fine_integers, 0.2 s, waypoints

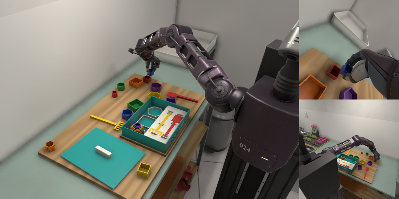R -183 -688 90, 0 0 -100, -99 -12 0, 21, tips 13 23 104, 20 56 105, 5 56 105, -8 34 48, -18 34 44. Base. Camera 745 107 773, -62 -53 -58, -67 74 5
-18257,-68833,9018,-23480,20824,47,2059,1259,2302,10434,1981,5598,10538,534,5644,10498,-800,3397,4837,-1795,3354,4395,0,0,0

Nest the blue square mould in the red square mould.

-17703,-70400,8714,-23804,20562,66,599,1356,3488,10150,1915,5012,10450,513,5090,10306,-803,3422,4785,-1773,3375,4381,2,-3,2
